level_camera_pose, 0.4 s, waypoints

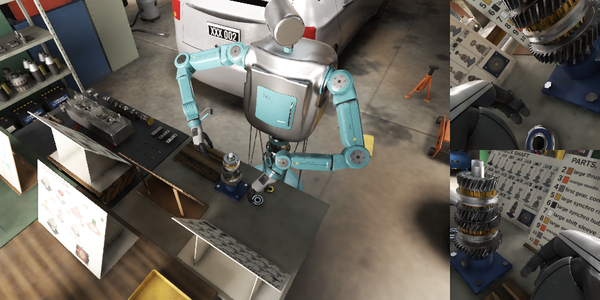R -118 973 891, 49 86 -12, -25 0 -97, 28, tips 15 17 125, 15 76 126, 6 43 74. L 111 1058 684, 0 100 0, 85 0 53, 68, tips 16 -7 124, 24 -90 126, 7 -89 125. Base. Camera 1105, -3 74 68, 100 4 0
R471743473549586488475500403028t500500500i500500500m500500500 L528764421500600500585500553068t500500500i500500500m500500500 B500500500

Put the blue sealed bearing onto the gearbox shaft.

L527771419500600500585500553064t500499500i500504500m500503500
